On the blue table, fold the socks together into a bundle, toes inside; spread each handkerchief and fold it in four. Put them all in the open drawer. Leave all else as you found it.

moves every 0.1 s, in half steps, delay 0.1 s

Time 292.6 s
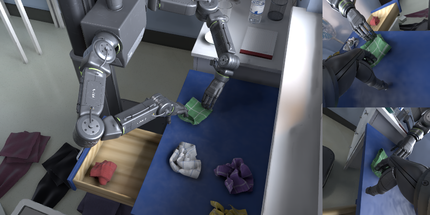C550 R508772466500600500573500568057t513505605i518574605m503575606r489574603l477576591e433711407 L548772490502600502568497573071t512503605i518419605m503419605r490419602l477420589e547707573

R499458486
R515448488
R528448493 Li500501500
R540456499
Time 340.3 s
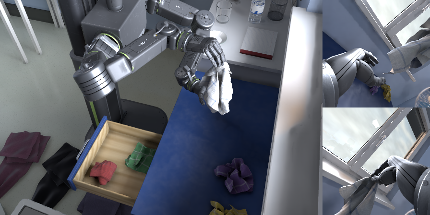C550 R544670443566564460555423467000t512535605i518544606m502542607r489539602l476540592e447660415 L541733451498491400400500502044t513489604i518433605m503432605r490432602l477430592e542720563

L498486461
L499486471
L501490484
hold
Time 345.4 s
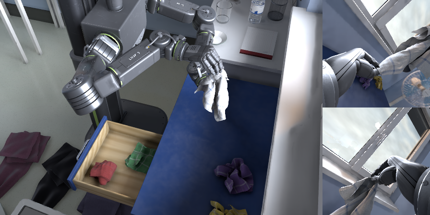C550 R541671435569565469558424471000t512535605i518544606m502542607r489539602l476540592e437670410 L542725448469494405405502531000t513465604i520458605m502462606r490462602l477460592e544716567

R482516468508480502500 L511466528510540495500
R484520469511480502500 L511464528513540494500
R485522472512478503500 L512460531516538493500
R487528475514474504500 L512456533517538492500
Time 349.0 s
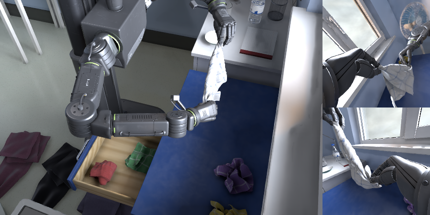C550 R536717438516562577597474501000t511535605i518544606m502543607r489539602l476540592e433691406 L549679476502589455461542582000t512464604i521458606m502462605r490462602l477460592e541662589

hold
L498498503
hold
R500502504t503513495i500495498m501497497r499505501l499505501
R500506507t502495499i500509500m501511500r499515501l498516502
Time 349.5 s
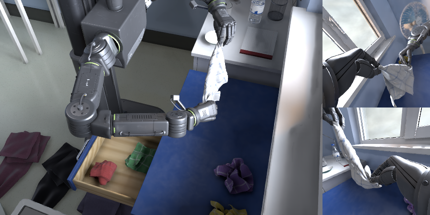C550 R536717438516562577597474501000t511535605i518544606m502543607r489539602l476540592e433691406 L549679476502589455461542582000t512464604i521458606m502462605r490462602l477460592e541662589

R500514504503498502500t501482499i500518500m501517499r499522501l500522501
R498520499507496504500t501478499i499517499m501519498r500518500l501518499
R495524492511494509500i500515499m501514498r501510499e515512498
R496524488513492513500t500491500i500507499r501507499l501507499e518516497
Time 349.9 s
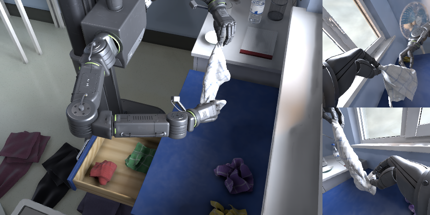C550 R536719439514561578597475502022t513523605i518558606m503557606r488558603l476560593e434692406 L549679476502589455461542582000t512464604i521458606m502462605r490462602l477460592e541662589

R495524490517490515500i500503500m500502500e524518499
R495524492518490516500e526520500 Lt503480491e501502498
R495524497518490516500e527522502
R496522500517492518500t500501500e525522501
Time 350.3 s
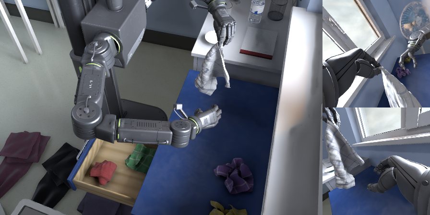C550 R535723437506555583598482505038t513514604i518564605m503564605r489564602l476566592e437695405 L549679476502589455461542582000t512463604i521458606m502462605r490462602l477460592e541662589

R494522501517492518500e523520500 Le498496499
R494520501517492518500e520520503
R493518503517494515500e515518502
R495514504512496512500e518516502
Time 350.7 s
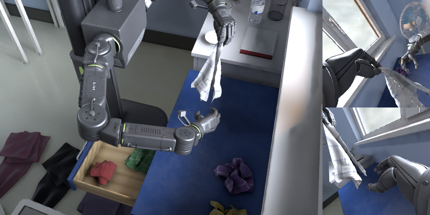C550 R534727436497546589599492508037t513515604i517564605m503564605r489565602l477567592e440698406 L549679476502589455461542582000t512463604i521458606m502462605r490462602l477460592e540661589

R496508502507498507500
hold
hold
hold
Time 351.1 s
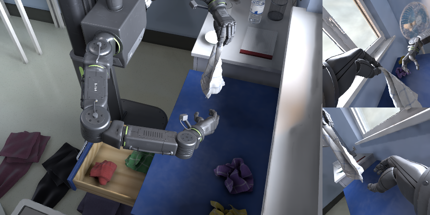C550 R534728436493541591599496510037t513515604i517564605m503564605r489565602l477567592e441700406 L549679476502589455461542582000t512463604i521458606m502462605r490462602l477460592e540661590

hold
hold
hold
hold
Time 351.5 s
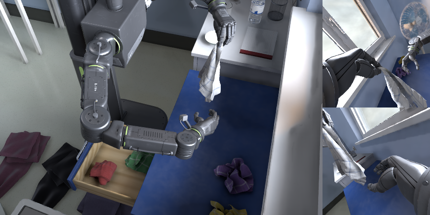C550 R533729436493541591599496509037t513515604i517564605m503564605r489565602l477567592e441700406 L549679476502589455461542582000t512463604i521458606m502462605r490462602l477460592e540661590

hold
hold
hold
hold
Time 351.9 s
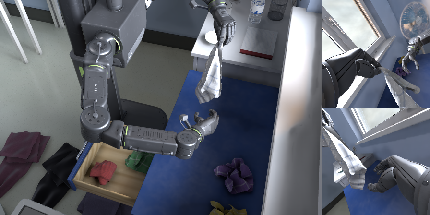C550 R533729436493541591599496509037t513515604i517564605m503564605r489565602l477567592e441700406 L549679476502589455461542582000t512463604i521458606m502462605r490462602l477460592e540661590

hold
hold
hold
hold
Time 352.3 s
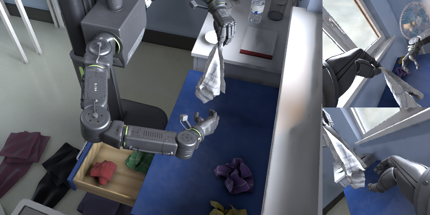C550 R533729436493541591599496509037t513515604i517564605m503564605r489565602l477567592e441700406 L549679476502589455461542582000t512463604i521458606m502462605r490462602l477460592e540661590

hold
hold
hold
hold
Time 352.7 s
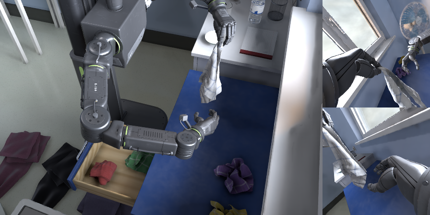C550 R533729436493541591599496509037t513515604i517564605m503564605r489565602l477567592e441700406 L549679476502589455461542582000t512463604i521458606m502462605r490462602l477460592e540661590

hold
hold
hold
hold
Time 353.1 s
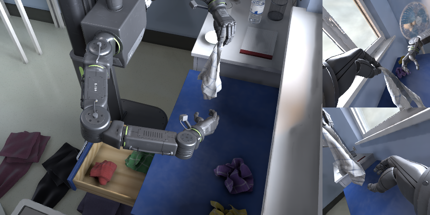C550 R533729436493541591599496509037t513515604i517564605m503564605r489565602l477567592e441700406 L549679476502589455461542582000t512463604i521458606m502462605r490462602l477460592e540661590

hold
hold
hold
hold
